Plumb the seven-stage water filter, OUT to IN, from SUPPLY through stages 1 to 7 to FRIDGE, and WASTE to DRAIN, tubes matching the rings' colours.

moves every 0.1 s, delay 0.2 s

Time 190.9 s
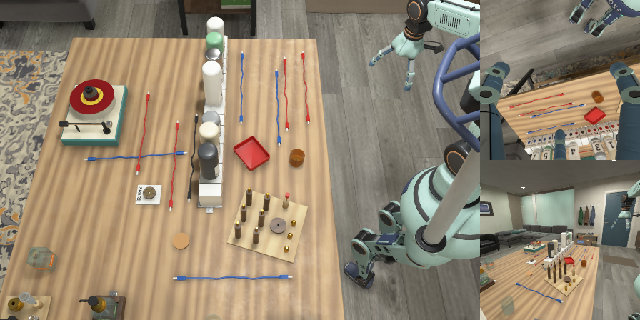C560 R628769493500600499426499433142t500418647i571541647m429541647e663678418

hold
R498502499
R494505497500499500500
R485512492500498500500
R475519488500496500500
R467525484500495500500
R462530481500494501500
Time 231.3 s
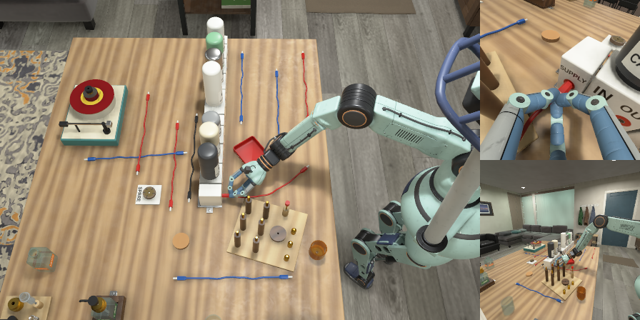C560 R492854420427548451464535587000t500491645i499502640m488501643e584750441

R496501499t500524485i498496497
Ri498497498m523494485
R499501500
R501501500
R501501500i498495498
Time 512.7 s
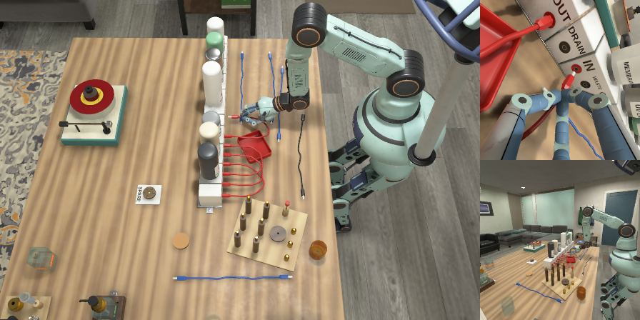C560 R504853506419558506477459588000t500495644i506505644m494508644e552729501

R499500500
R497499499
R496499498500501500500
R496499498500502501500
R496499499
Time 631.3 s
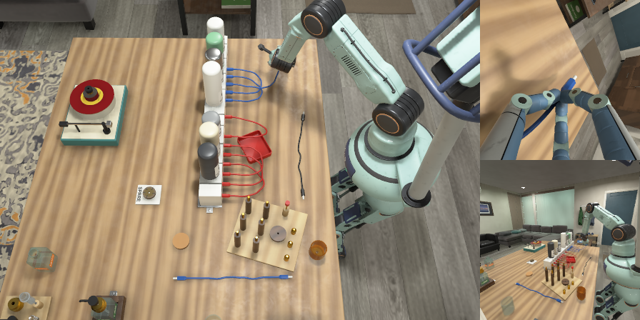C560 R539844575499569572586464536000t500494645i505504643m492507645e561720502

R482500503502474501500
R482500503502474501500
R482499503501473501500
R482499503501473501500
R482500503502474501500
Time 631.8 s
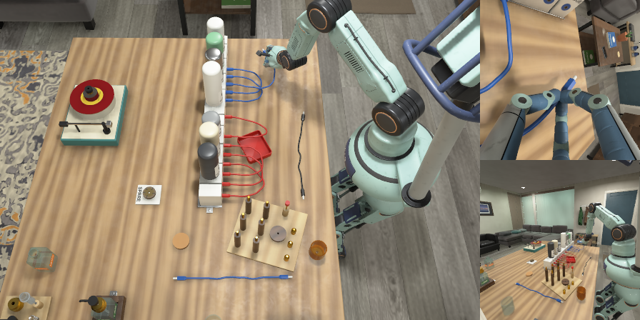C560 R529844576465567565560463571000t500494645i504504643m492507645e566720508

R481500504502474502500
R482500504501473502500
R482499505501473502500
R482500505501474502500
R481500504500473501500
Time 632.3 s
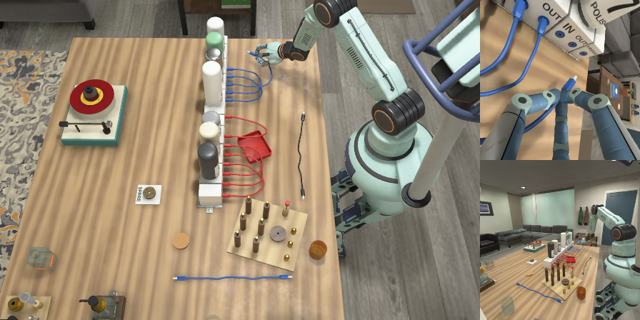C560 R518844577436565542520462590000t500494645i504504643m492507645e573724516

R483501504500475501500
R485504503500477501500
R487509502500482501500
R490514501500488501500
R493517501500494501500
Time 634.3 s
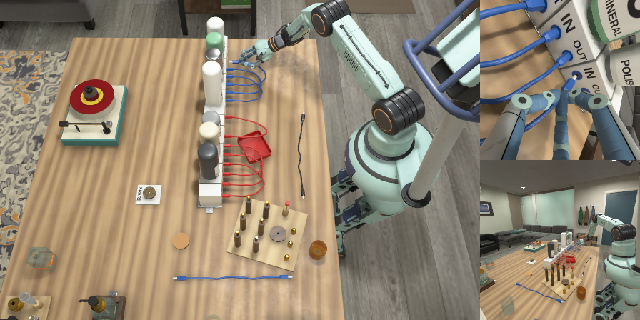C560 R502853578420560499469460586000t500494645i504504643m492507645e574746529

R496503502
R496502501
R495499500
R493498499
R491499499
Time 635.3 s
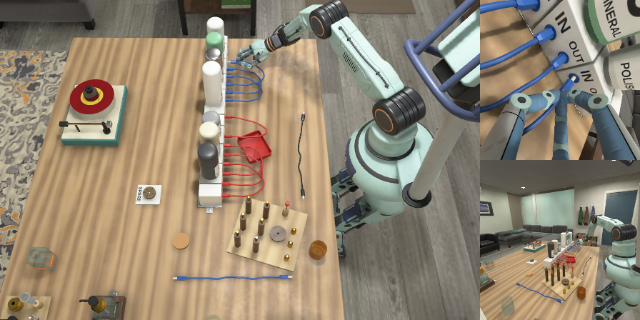C560 R499853579420561500469460586000t500493644i504503642m492506645e572748528

R483500499i491494494
R481500498i495496497m519490486
R480499498i495495496m521491485
R499501500500500500500t500518490i496492496
Rt500523486i498493497m523495485
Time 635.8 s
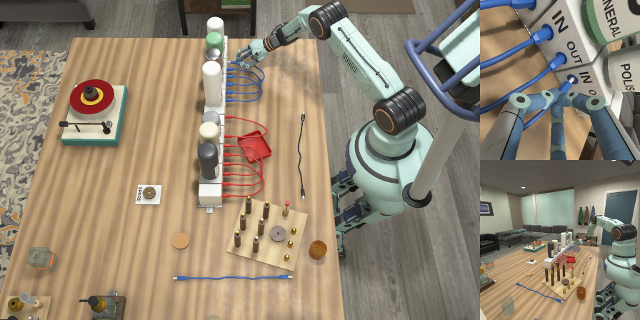C560 R497854579421561500469460586000t500492645i499502639m488501643e572749528

Ri499495498
Ri499495498
hold
Rm522493485
R504500501
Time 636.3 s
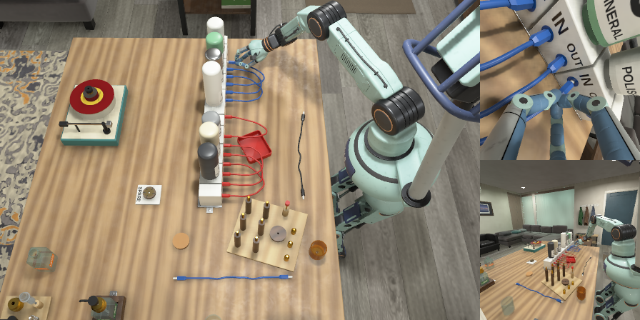C560 R496854579421561499469460586000t500494645i499505640m487502643e571749528

R506500501
R507500500
R506499500
hold
hold
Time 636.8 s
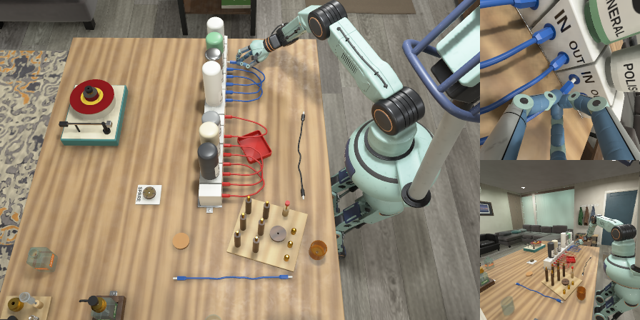C560 R498854579421561499469460586000t500495645i499505640m487502642e572749528

hold
hold
hold
R505499500
R509497500
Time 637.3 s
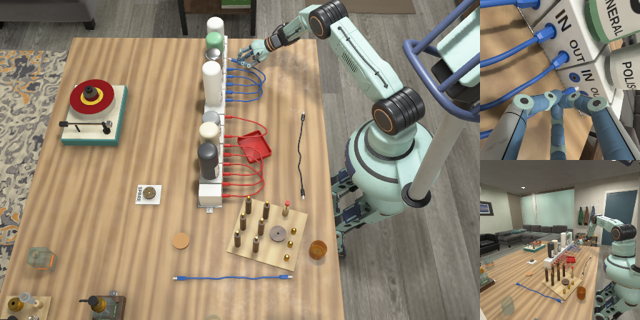C560 R499854579421561500469460586000t500496645i499506640m487502642e572749528

R510496500
R510497500
R506498500
hold
hold
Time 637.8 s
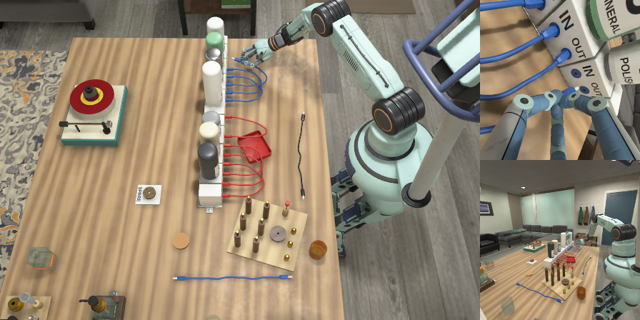C560 R503853579421561500469460586000t500496645i499506640m487502642e574746529

hold
R500498499500502500500
R501495498500506500500
R502491497500511499500
R503487496500516499500
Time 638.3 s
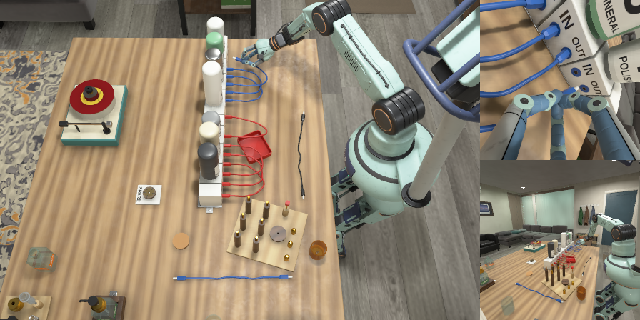C560 R503852579421561501470460587000t500496645i499506640m487502642e575745529

R503483495500520499500
R504481494499523498500
R505481493499524498500
R506482494499525498500
R509488495499525498500
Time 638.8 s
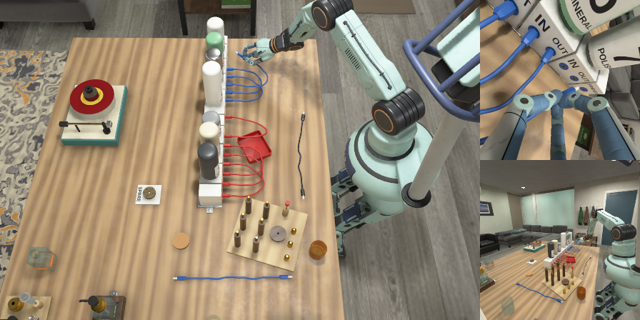C560 R505845578426563524497461592000t500496645i499506640m487502642e572731520

R512493496499526499500
R515498497499525499500
R518502497499525499500
R519504498499525499500
R519505499499525499500
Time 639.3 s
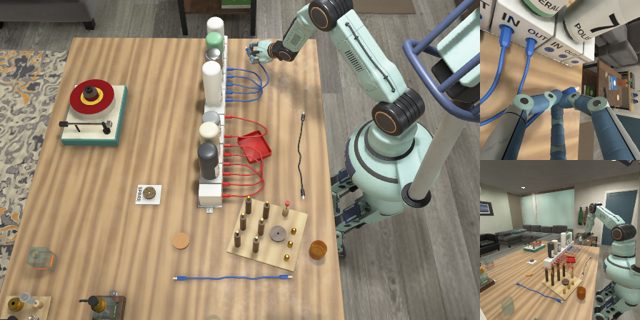C560 R512839576446565553538463584000t500496645i499506640m487502642e567720508

R519505499498526499500
R519505498498526499500
R519504499499526499500
R520505500499526499500
R519505499498526499500
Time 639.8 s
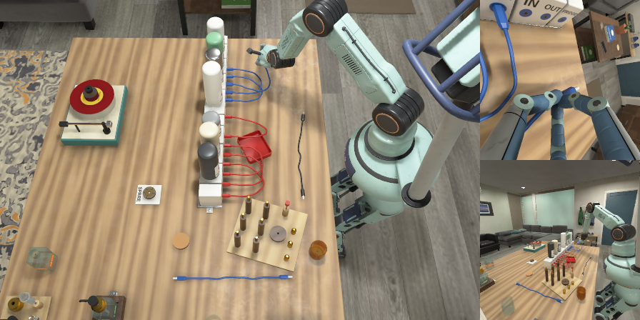C560 R523841575476568569571464560000t500496645i499506640m487502642e562720502

R519505500499526500500
R519505500499526500500
R519505500498525500500
R520505499498525500500
R520505499498526500500
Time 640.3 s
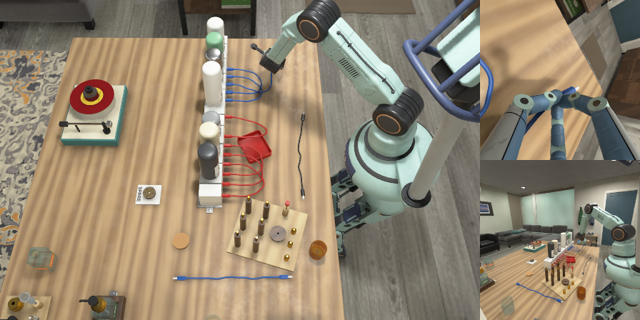C560 R535844574511570570591465522000t500496645i499506640m487502642e557723500

R520504500499526501500
R520505500499526501500
R520505499498525501500
R520505499498524501500
R518507501499521501500
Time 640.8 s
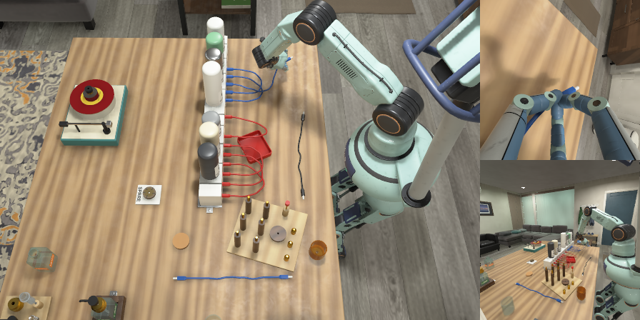C560 R546846573540573556592466479000t500496645i499506640m487503642e556729503

R516511502499518501500
R513516502500512501500
R510520503500507500500
R507520504
R505518504
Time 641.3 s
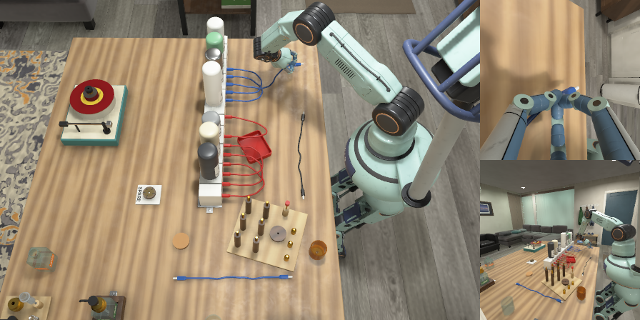C560 R556852573555575537579467449000t500496645i499506640m487503642e557736509

R504513502
R502507501
hold
R500501500
hold
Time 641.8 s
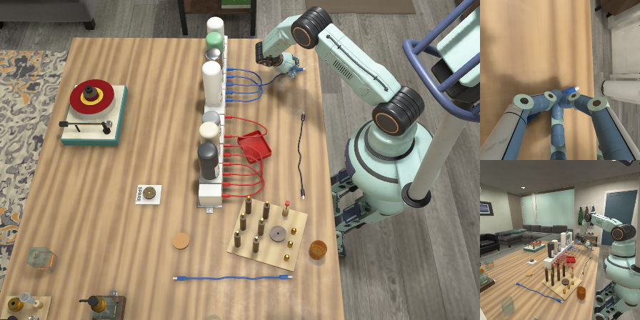C560 R559860574557574536578466447000t500496645i499506640m487503642e556743513

hold
Rt500501497i516506507m500504503
Rt500470501i526512506m483514505
Rt500462500i529513506m477519505
Rt500464501i522508503m479518503
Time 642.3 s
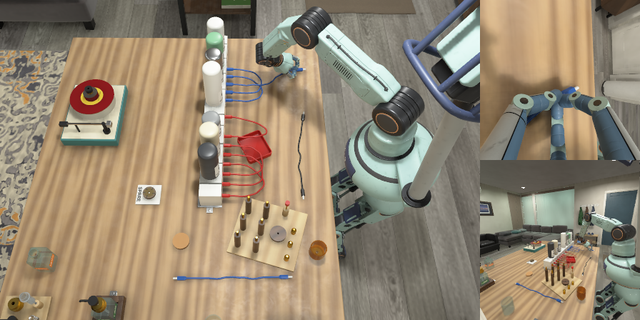C560 R559860574557574536578466447002t500494644i502507642m486502643e556743513

Rt500486501m487509501
Rt500493502m491504500
Rt500499501i495496498m505494498
Rt500509499i483490494m518486494
Rt500519495i472484486m529480487
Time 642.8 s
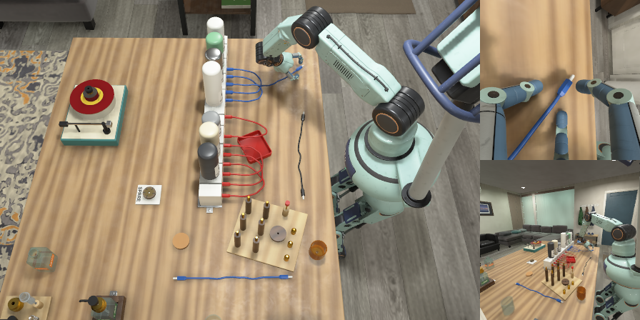C560 R559859574556574536578467447054t500465645i529517647m470521646e557742512

Rt500521493i475485485m528483485
Rt500493504i514508505m487507505
Rt500485506
hold
R500498500m485508504
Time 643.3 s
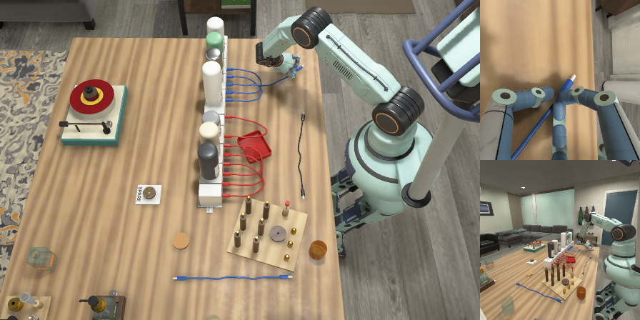C560 R559860574556574536578467447018t500477643i512506640m488506640e556743513

R500497500t500495500m485506503
R498490499m485506503
R496484497m487504503
R493479495m494502501
R491478494t500501501m503498500
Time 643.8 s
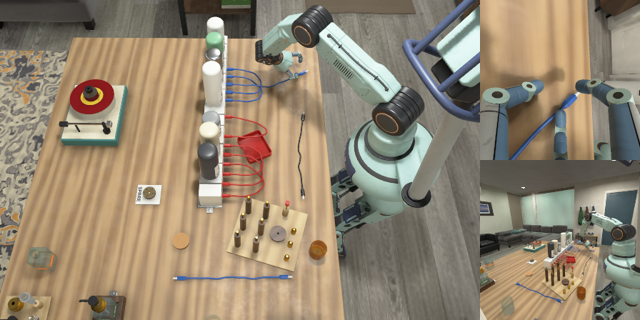C560 R558857574556574536578467447054t500466646i529517647m468519647e557741512

R492483495m506497499
R494490497
R497495498
hold
R500500500
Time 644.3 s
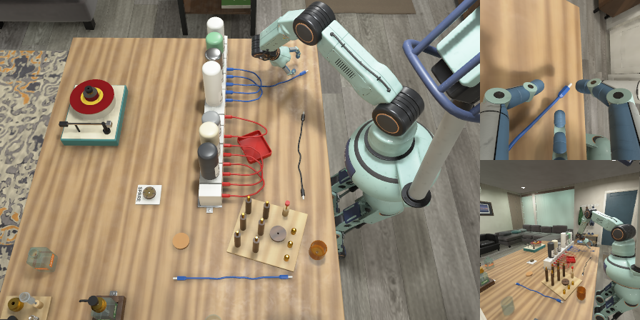C560 R554848572556574536578467447052t500466647i529517647m469517647e557734508

hold
R501501500t500506500i496497500m505498500
R503505498
R507511496t500506500i495497500m505498500
R510516494t500506500i495498500m505497500
R512518493500501500500t500506500i495498500m505497500
R511519493t500506500i495498500m505497500
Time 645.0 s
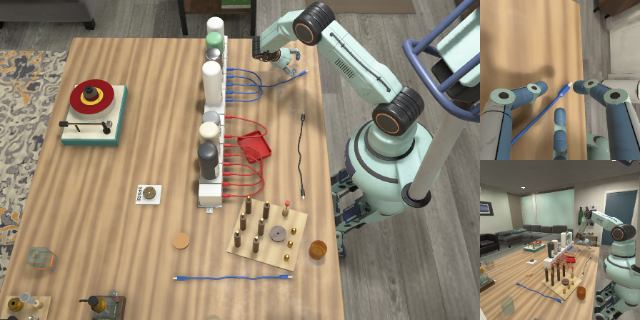C560 R556850571557574536578466447042t500472647i525514647m474515647e557735508

R510518493t500506500i495497500m505497500
R507514495t500506500i496497500m505497500
R504509498t500506500i496497500m505497500
R502507499t500506500i495497500m505497500
R501505500t500506500i495497500m505497500
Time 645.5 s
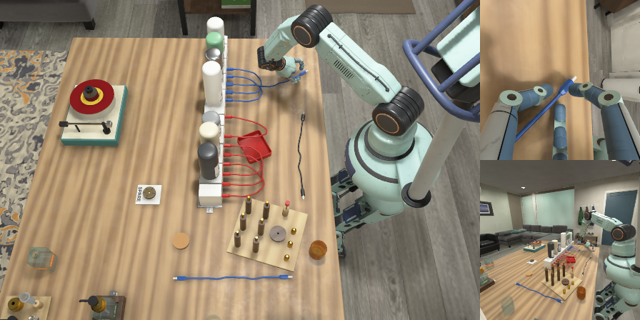C560 R561859567557574535577466446026t500481647i519511647m481511647e556739510

R500504500t500505500i495497500m504497500
Rt500505500i495497500m504496500
R501503500t500504500i495497499m503496500
Rt500504500i495497499m503496500
R501502500500500500500t500504500i495497500m504496500
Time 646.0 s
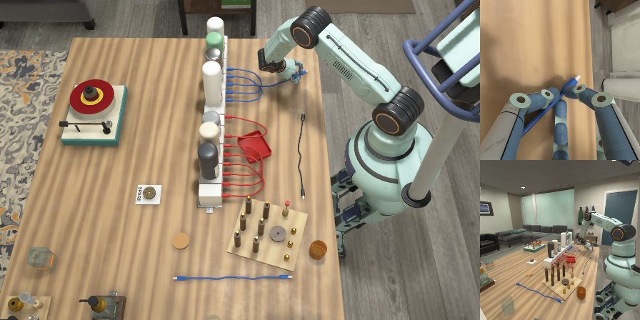C560 R561861567557574535577467446009t500491646i512507647m489508646e555740510

Rt500505500i496498500m500498500
Rt500500499i496498500
Rt500500499i494497499
R501499500
R501493500i495496499
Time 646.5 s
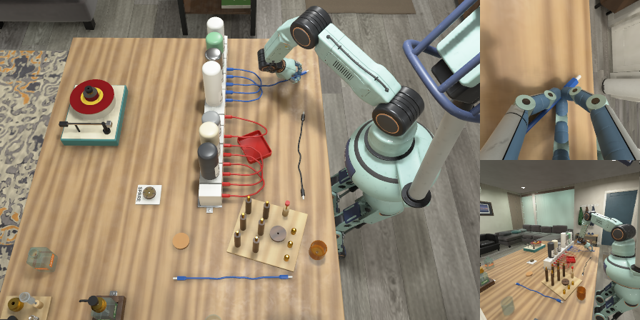C560 R561861567557574536577467446004t500493648i508505647m490509648e555740510

R501485500t500502499i497498498m502496498
R500478500t500514492i483490487m518488488
R500473500t500526483i470482472m531480474
R500471500t500534474i462478457m539476460
R500475500t500533473i462477456m538477459
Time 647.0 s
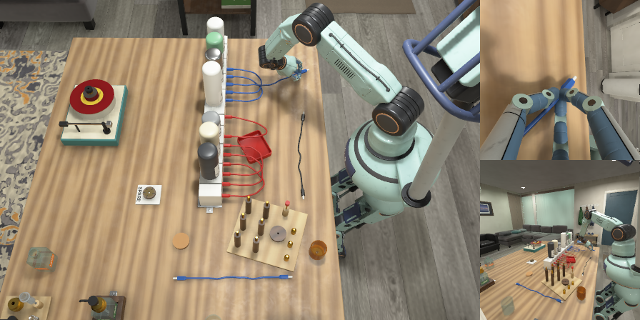C560 R562855567557574536577467446000t500492647i504503647m490507647e557735509

R500482500t500533473i462477455m538477459
R500491500i462477454m538476458
Rt500534472i461477453m539476457
Rt500534471i461476451m539476455
hold
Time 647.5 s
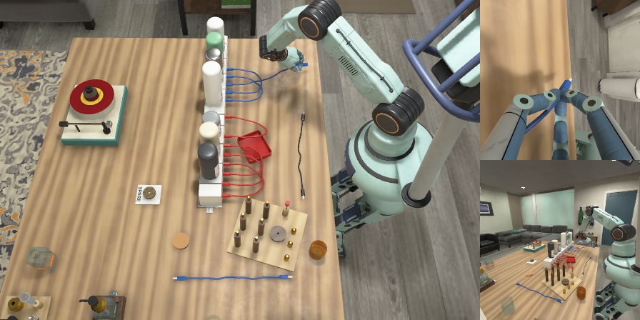C560 R562844567557574535577467446000t500494646i503503646m492506646e560727506

Rt500519487i471482471m527483477
Rt500512492i497497495m515490488
hold
Ri496497495m516490488
Ri494495493m516489487
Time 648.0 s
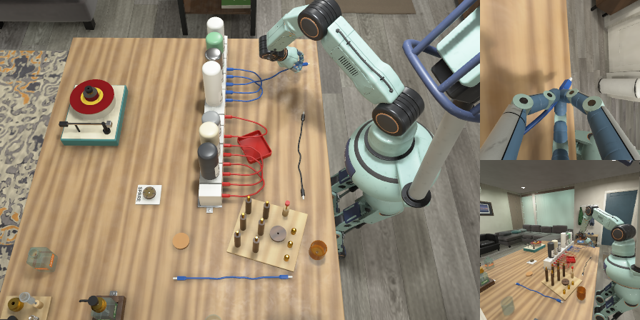C560 R562844567557574535577467446000t500493646i503503646m492506646e560727506

Rm517489487
hold
hold
Rm517488487
hold
hold
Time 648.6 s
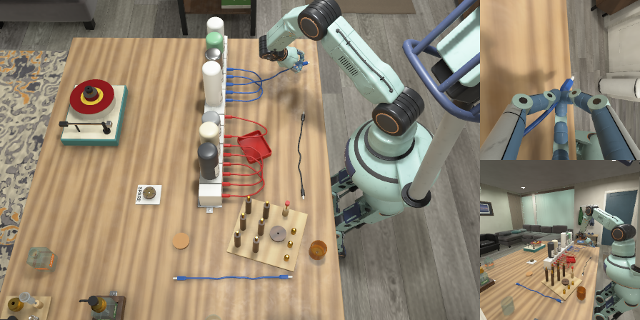C560 R562844567557574535577467446000t500494645i503504643m492507645e560727506

R498500500500498500500
R496500501500495500500
R492499501501490499500
R489499501501484499500
R485500502502480498500
R483500502502477498500
